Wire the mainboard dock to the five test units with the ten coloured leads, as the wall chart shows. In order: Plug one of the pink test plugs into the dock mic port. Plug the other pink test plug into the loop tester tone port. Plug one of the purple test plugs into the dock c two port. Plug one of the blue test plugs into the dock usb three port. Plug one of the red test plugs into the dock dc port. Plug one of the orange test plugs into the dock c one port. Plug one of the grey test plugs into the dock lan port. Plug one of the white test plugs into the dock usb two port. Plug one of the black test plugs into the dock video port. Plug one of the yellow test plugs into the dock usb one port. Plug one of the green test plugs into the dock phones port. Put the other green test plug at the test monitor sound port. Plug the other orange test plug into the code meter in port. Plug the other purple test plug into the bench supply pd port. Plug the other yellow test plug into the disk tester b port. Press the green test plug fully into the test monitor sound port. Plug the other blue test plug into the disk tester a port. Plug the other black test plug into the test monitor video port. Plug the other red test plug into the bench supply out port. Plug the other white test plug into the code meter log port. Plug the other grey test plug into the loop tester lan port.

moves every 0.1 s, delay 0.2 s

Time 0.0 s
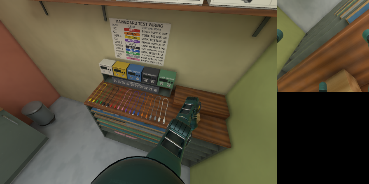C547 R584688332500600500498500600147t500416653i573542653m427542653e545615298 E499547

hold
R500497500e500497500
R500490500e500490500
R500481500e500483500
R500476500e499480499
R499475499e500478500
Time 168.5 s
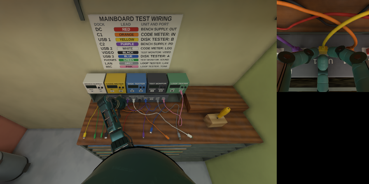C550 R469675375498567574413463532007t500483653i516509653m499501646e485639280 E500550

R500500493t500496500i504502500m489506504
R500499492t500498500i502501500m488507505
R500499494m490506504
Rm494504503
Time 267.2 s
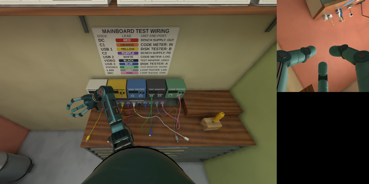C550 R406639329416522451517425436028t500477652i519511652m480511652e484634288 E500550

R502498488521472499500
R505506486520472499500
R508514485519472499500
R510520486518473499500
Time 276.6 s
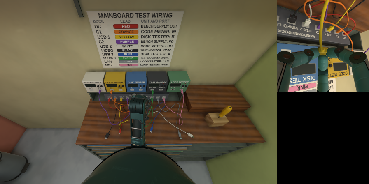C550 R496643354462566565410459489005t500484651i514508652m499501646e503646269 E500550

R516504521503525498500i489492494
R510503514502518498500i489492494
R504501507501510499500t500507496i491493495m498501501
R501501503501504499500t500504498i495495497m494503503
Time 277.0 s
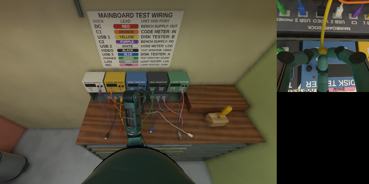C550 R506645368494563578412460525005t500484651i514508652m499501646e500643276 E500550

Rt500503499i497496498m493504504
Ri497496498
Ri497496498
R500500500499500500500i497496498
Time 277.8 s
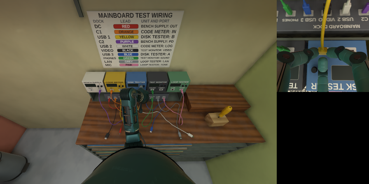C550 R507645370502562578414461533011t500483652i514508652m492505650e499641279 E500550

R500500503i497496498
R500499503i497495498
R500500503t500505498i496495498
R500500504t500506497i494494497m501499499
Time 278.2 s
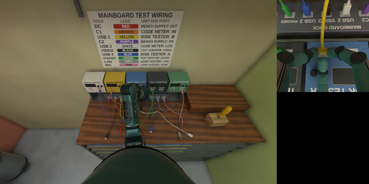C550 R507646373502568574414463536011t500483652i514508652m492504649e498639284 E500550

Rt500507497i493493496m501499499
Rt500508496i491492495m502499499
Rt500509496i490491494
Rt500510495i488490493m502499499
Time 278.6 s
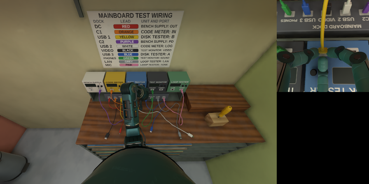C550 R507646374502568574414463536009t500484651i514508652m494503648e498639285 E500550

Rt500512494i486489491m504498498
R500502502503500500500t500518490i478484485m513492490
R500503503506500500500t500519489i477483483m514492489
R500504504508499500500t500520489i476483483
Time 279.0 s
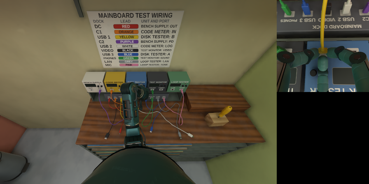C550 R507646374502567574414463536006t500485651i514508652m498501646e498639285 E500550

R500503506509500500500i476483483m507496495
R500502508508500500500i476483483m506497497
R500502510507500500500i476483483m505497497
R500502511505500500500i476483482
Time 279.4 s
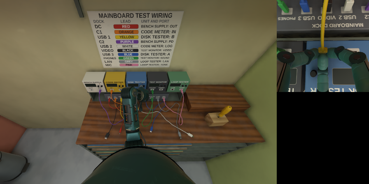C550 R507647375501560580414459531006t500485651i513508651m503498642e499641281 E500550

R500501513i476482482m504498498
Ri476482482
Ri476482482m501499500
Rt500516491i477487483m504498497
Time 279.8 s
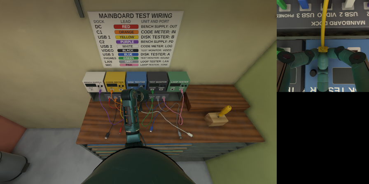C550 R507646377501555583414458529005t500487650i512507651m506497641e499642279 E500550

hold
Ri477487484
Rt500510494i483490489m497502502
Rt500499500i496498498m485509509
Rt500492503i506503502m476514512
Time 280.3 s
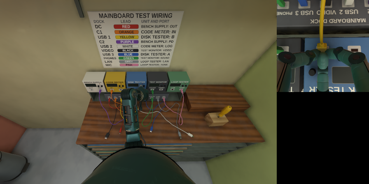C550 R507646377501555583414458529005t500487650i511507650m506496640e499642280 E500550

Rt500491503i508505502m476514512
Rt500489504i509505502m473516513
Rt500492502i507504501m471517512
Rt500498501i502501501m470517512
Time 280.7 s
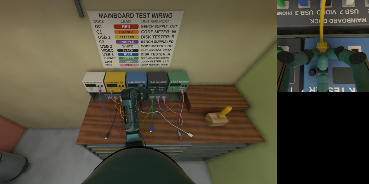C550 R507646377501555583414458529007t500483651i515508652m502499642e499642279 E500550

Rt500501500i499500500m467519512
R501498509t500503499m465520511
R501498507m465520509
R501497503m466520507
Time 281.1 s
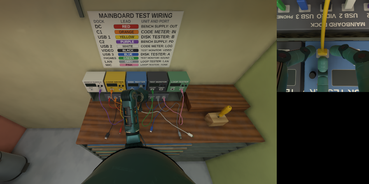C550 R507647376501555583414458529018t500476653i520512653m495503646e499642278 E500550

R501497499m470517505
R500498497
R500496497
R499496501m477513504
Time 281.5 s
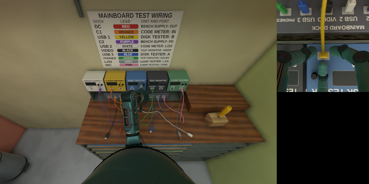C550 R507648375501555583414458529028t500479652i519511653m479512653e499643276 E500550

hold
Rm481511504
Rm483510504
Rm484509504
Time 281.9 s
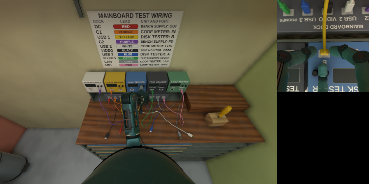C550 R507648372501555583414458530030t500479652i519511653m476514653e499644275 E500550

Rm485508503
Rm486508503
Rm487507503
Rm488507503
Rm489506503
Rm490506502
Rm491505502
hold
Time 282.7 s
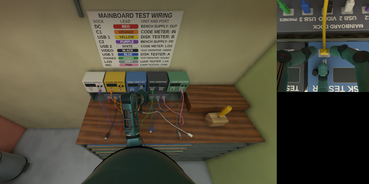C550 R507647372502555583414458530030t500479652i519511653m477513654e499644275 E500550

Rm492505502
Rm492504502
Rm493504502
Rm494504502
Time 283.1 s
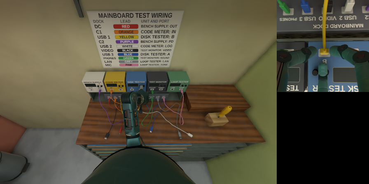C550 R507647373502555583414458530029t500479652i519511653m478513654e499644275 E500550

Rm495503501
hold
Rm495503501
Rm496502501
hold
Rm497502501
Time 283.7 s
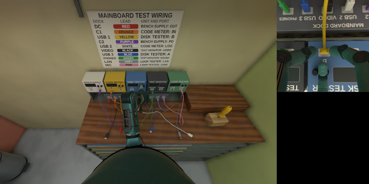C550 R507647373502555584414458529028t500479652i519511653m479512653e499643275 E500550

hold
Rm498501501
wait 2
Rm498501501
Rm499501501
hold
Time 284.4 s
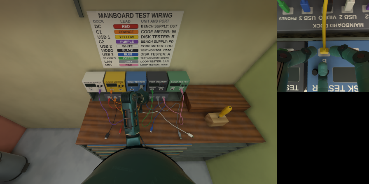C550 R507647373501555584414458529028t500479652i519511653m480512653e499643275 E500550

hold
Rm499500501
Rm499500500
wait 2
Rm499500500
hold
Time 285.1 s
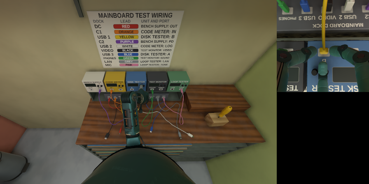C550 R507647373501555583414458529027t500479652i519511653m481511653e499643275 E500550

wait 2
Rm500500501
Rm500500501
Rm501500500
hold
Rm500500499
hold
R500501499500499500500
R499502499500497500500
R499502499500496500500
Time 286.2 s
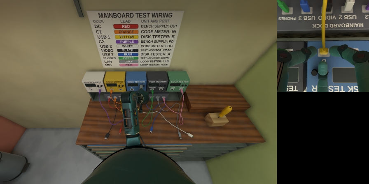C550 R507647373501555583414458529026t500479652i519511653m482511652e499643275 E500550

hold
hold
hold
Rt500504500i495497500m504498500
